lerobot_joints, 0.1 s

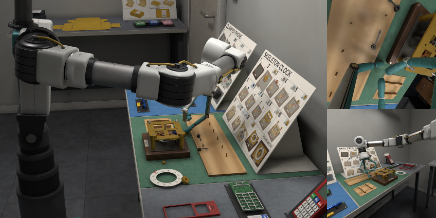R joints 89 26 -87 76 -82 100 62, 524 -51 22, -32 0 -95, -93 18 32, 8, tips 0 1 200, 14 8 146, -14 8 146. Torso joints 261. Camera 180 -1413 683, 17 91 -38, 98 -19 -1
{"j1.pos": 89.0, "j2.pos": 26.0, "j3.pos": -87.0, "j4.pos": 76.2, "j5.pos": -82.2, "j6.pos": 100.1, "j7.pos": 61.5, "grip.pos": 5, "thumb_x.pos": 0.0, "thumb_y.pos": 0.5, "thumb_z.pos": 199.8, "index_x.pos": 13.9, "index_y.pos": 7.6, "index_z.pos": 145.8, "middle_x.pos": -13.5, "middle_y.pos": 7.7, "middle_z.pos": 146.4, "t1.pos": 260.6}

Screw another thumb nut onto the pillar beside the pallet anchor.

{"j1.pos": 88.8, "j2.pos": 26.0, "j3.pos": -87.2, "j4.pos": 76.2, "j5.pos": -82.4, "j6.pos": 99.7, "j7.pos": 61.5, "grip.pos": 8, "thumb_x.pos": 0.0, "thumb_y.pos": -8.5, "thumb_z.pos": 203.3, "index_x.pos": 13.7, "index_y.pos": 7.5, "index_z.pos": 146.5, "middle_x.pos": -13.6, "middle_y.pos": 7.7, "middle_z.pos": 146.3, "t1.pos": 260.3}
